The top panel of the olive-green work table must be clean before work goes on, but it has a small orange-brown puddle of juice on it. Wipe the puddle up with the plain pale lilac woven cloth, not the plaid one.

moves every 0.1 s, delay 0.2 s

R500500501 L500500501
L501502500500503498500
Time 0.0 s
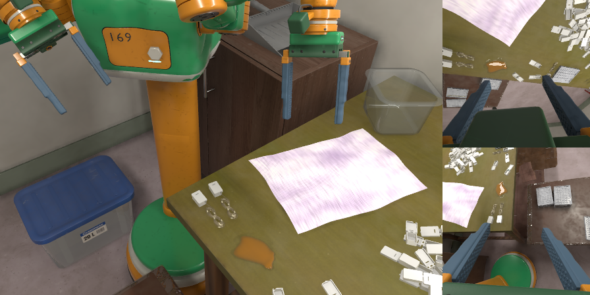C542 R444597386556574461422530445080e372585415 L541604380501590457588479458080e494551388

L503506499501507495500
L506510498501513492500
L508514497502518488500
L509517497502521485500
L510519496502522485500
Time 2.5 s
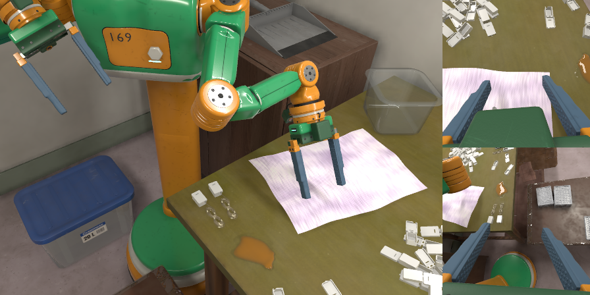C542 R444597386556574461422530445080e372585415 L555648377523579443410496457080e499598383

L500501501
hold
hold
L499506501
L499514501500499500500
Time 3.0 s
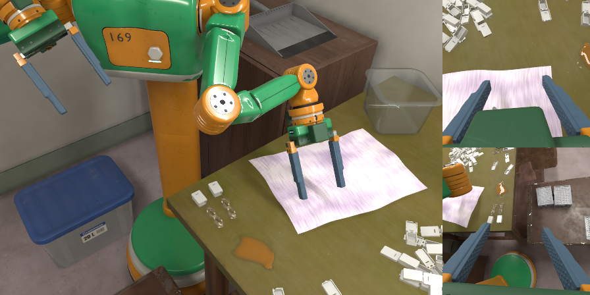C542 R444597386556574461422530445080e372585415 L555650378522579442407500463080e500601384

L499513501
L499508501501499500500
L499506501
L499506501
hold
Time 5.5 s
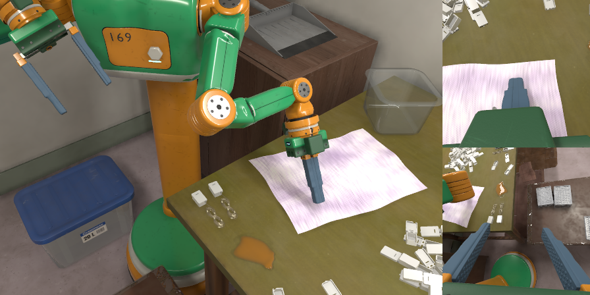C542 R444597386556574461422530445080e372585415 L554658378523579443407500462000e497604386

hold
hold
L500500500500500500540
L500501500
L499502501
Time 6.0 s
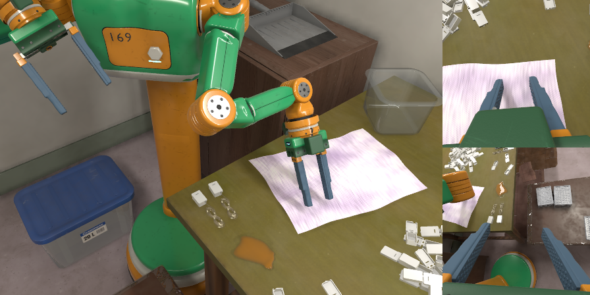C542 R444597386556574461422530445080e372585415 L554658378523579443407500462051e498604386

L499503501
L500505501499500500500
L500506501
L500506501
hold
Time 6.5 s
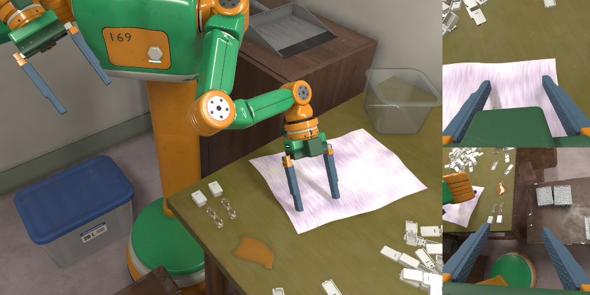C542 R443597386556574461422530445080e372585415 L554660378523579443407500462080e497605387

L500501501
hold
hold
hold
L500501501
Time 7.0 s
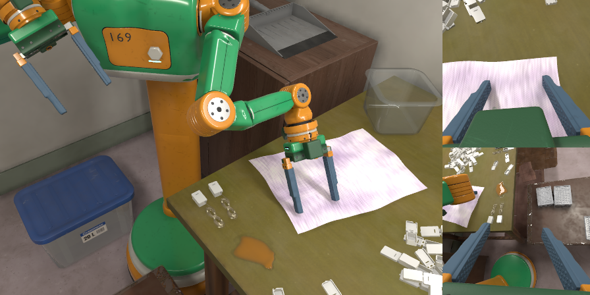C542 R444597386556574461422530445080e372585415 L554661378523579443407500462080e497606387

L500502501
hold
L500501501
hold
L500502501
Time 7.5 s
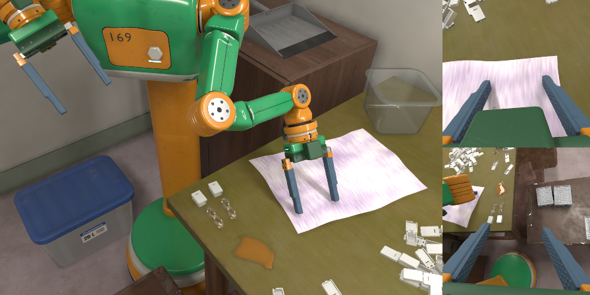C542 R443597386556574461422530445080e372585415 L554662378523578443407500462080e497606387

hold
L500503500
hold
hold
hold
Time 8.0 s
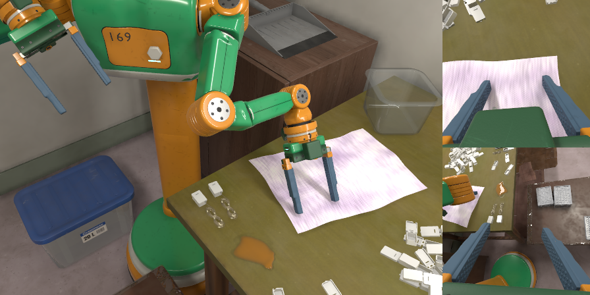C542 R443597386556573461422530444080e372585415 L554662378523578442407500462080e497606387

hold
L500503500500500501500
hold
hold
hold
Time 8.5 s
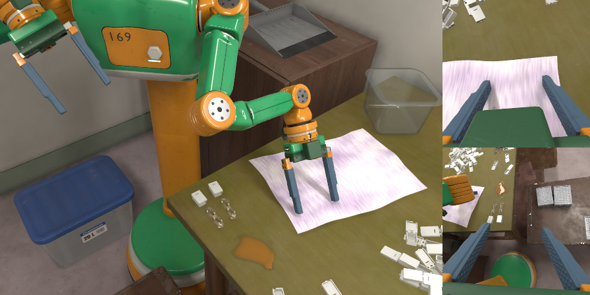C542 R443597386556574461422530445080e372585415 L554662378523578442407499462080e498606387

hold
L500503500501500500490
L500503501501500500490
L501503501500500500490
L501503501500500500490
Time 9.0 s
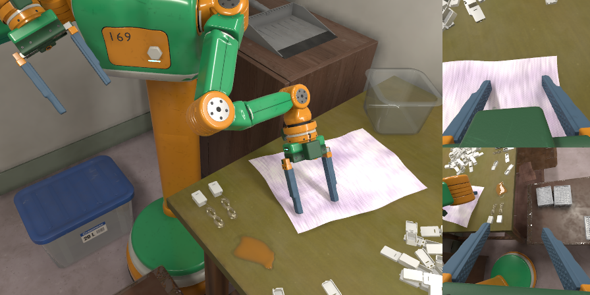C542 R443597386556574461422530445080e372585415 L554662378524578442407500462071e497606387

L501503501501500501490
L501503500501500501490
L501503500500500500490
L500503500500500500490
L500503500500500501490
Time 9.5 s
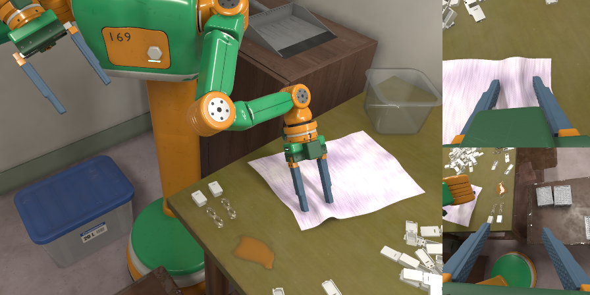C542 R443597386556574461422530445080e372585415 L554662378523578442407500462049e498606387

L501504500500500501490
L501503501500500500490
L500503501501500500490
L500503500501500501490
L501504500500500501490
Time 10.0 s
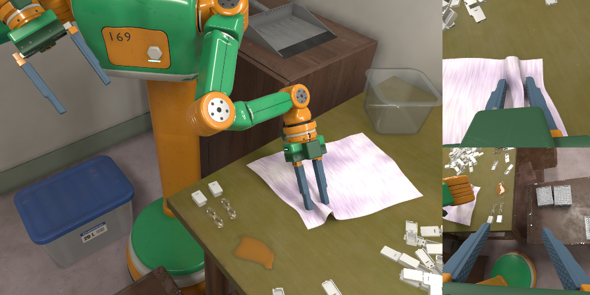C542 R443597386556574461422530445080e372585415 L554662378524577441408500462022e497606387

L501503500500501500490
L501503501500500500494
L501503500500500500495
hold
hold
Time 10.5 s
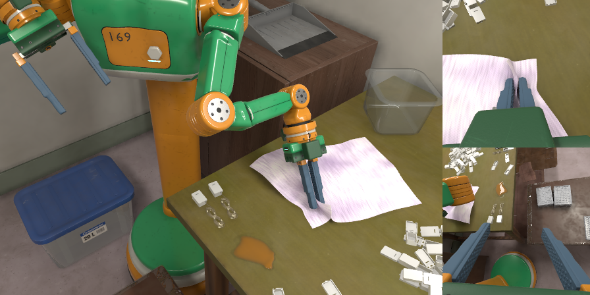C542 R443597386556573461422530445080e372585415 L554661378524577441407500462007e497607388

L500504501501500501500
hold
hold
L501503501
hold
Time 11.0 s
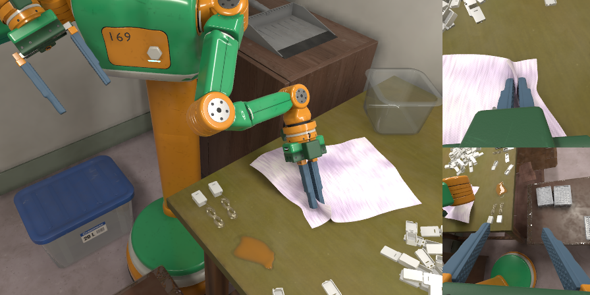C542 R443597386556573461422530445080e372585415 L554661378524577441407499462007e497607388

L501503500500500500500
hold
hold
hold
hold
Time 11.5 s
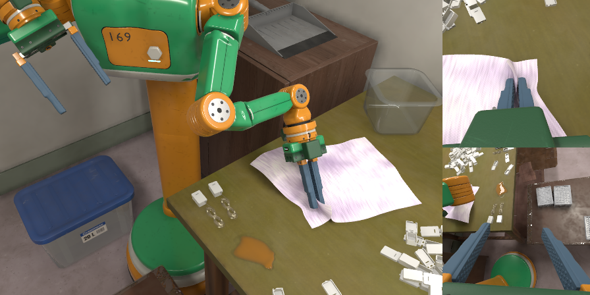C542 R443597386556573461422530445080e372585415 L554661378524577441407499462006e498607388

hold
hold
hold
hold
L500504501500500501500
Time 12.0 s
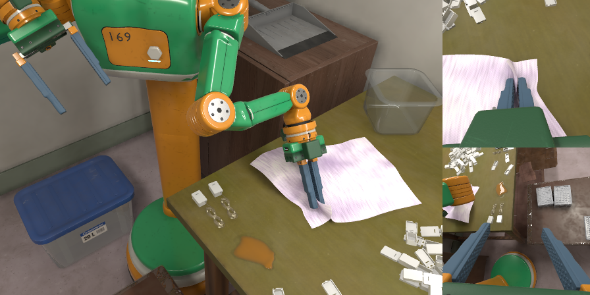C542 R443597386556573461422530445080e372585415 L554661378524577441407499462006e497607388

hold
hold
L501503500
hold
L500503500500500500500
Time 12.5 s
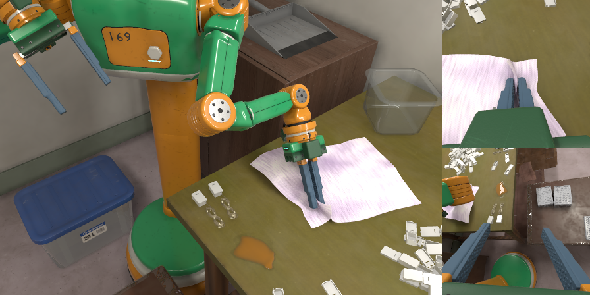C542 R443597386556573461422530445080e372585415 L554661378523577440407499462006e498607388

hold
hold
hold
hold
hold
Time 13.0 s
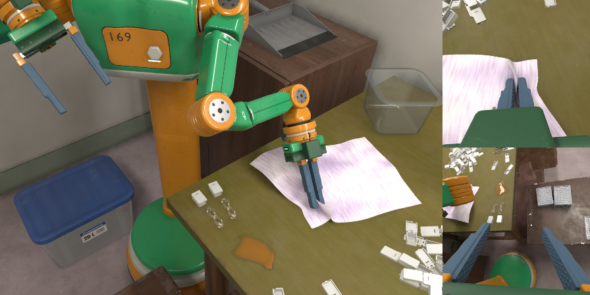C542 R443597386556574461422530445080e372585415 L554661378524576440408499462006e498607388

hold
hold
hold
hold
hold
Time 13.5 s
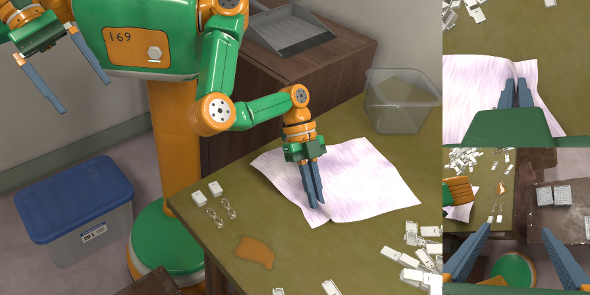C542 R443597386556574461422530445080e372585415 L554661378524576440408499462006e498607388

L501504500500500500500
hold
hold
hold
L497500501503500502500
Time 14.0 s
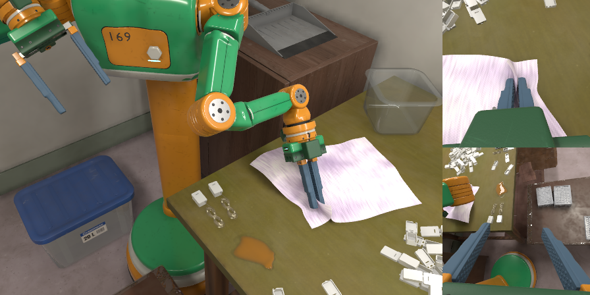C542 R443597386556573461422530445080e372585415 L554661378524576439408499462006e498607388

L493497501507501503500
L488494502512501504500
L483490503514501505500
L478488502515501506500
L474489500515501506495
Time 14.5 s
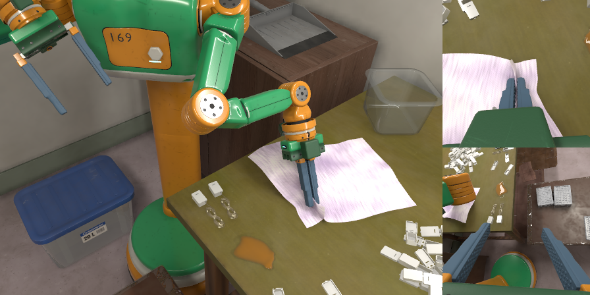C542 R444597386555574461422530445080e372585415 L550659378520584450407499463003e495604387

L474492499512500504500e475471500
L475496498509500503500e484451495
Re500499501 L474498496508501504500e494435494
L469498490509501505500e499431500
L466497483509502505500e500440507
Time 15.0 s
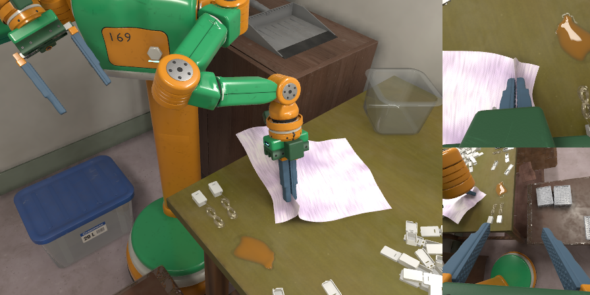C542 R443597386556574461422530445080e372585415 L535655377512595471407500463002e483580384

L468497473506503503500e499458510
L475497466e501476507
L480498462500502501500e502490503
L482499461499502501500e501499500
L483503464499502501500e500506498
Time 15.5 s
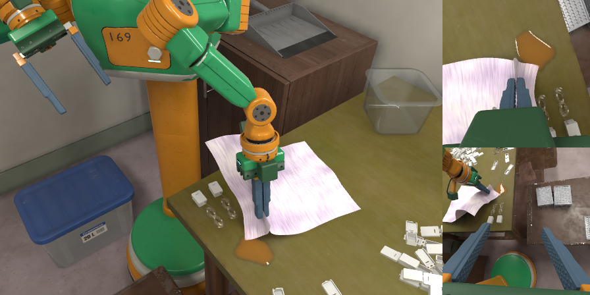C542 R443597386556574461422530445080e372585415 L520654363508598480406501467002e482560388

L486506470
L489510477499501501500
L492513484
L494516488
L496515492
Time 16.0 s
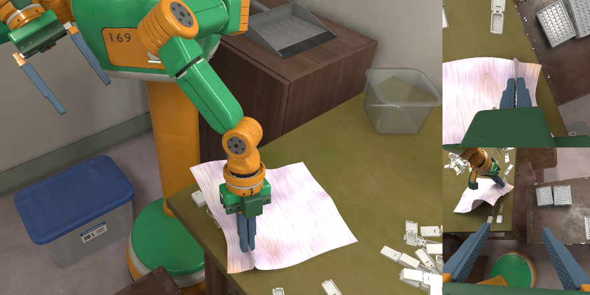C542 R443597386556574461422530445080e372585415 L514657348507598480405500469002e482564387

L498510496
hold
L500503501
hold
L500503502500500500500
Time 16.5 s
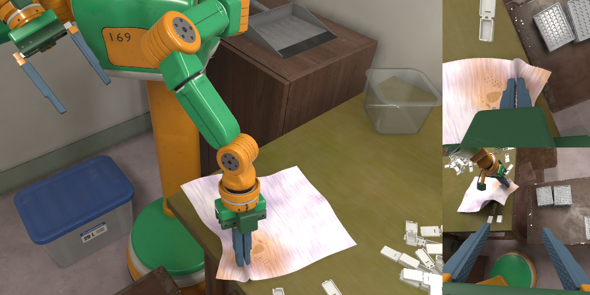C542 R443597386556574461422530444080e372585415 L512661344507598479405500469002e482569385

L501503502
L506503501
L513503502
L517503508
L518503516
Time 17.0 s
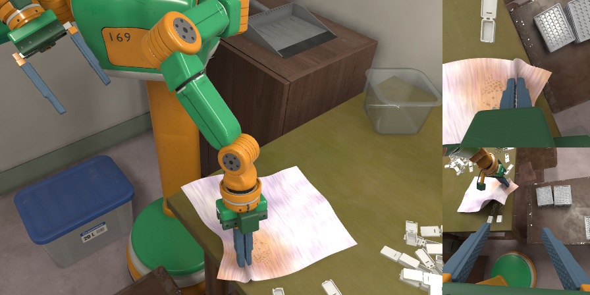C542 R443597386556573461422530445080e372585415 L514661344507597479405500469002e484569384

L513503523
L507503526
L501503524
L497503520
L494503511
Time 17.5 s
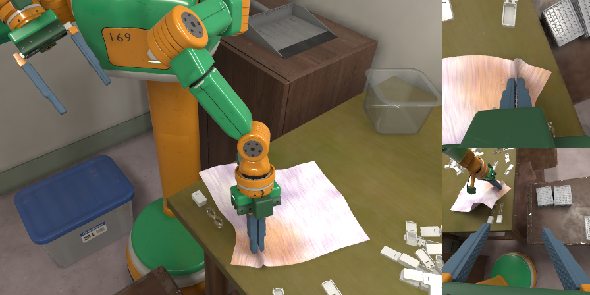C542 R443597386556574461422530444080e372585415 L519661353507597478405499469002e485567384

L493503501
L492503491
L492503483
L491503479
L491502478
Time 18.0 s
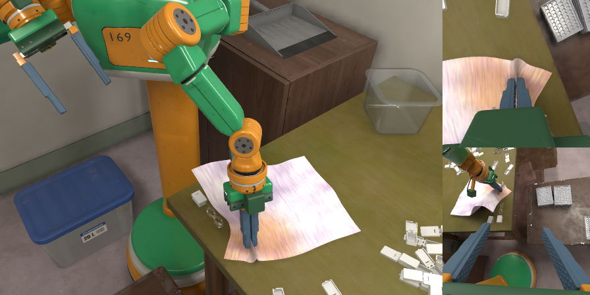C542 R443597386556574461422530444080e372585415 L516661353507598479405500469002e483566386

L493502482
L498503487
L505503495
L512502502
L516502510
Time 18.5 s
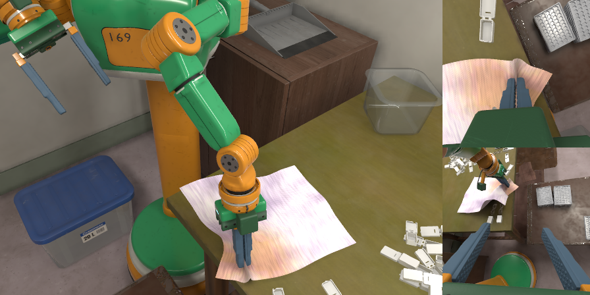C542 R443597386556574461422530445080e372585415 L513662344507598479405500469002e483569385

L517503517
L513503523
L507503526
L501503524
L496503520
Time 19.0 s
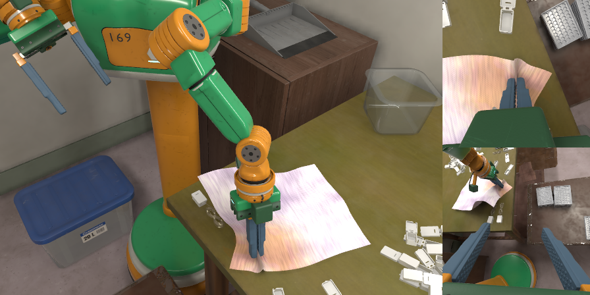C542 R443597386556574461422530445080e372585415 L519662352507597478405499469002e486567384

L494503511
L493503501
L493503491
L492503483
L491503479
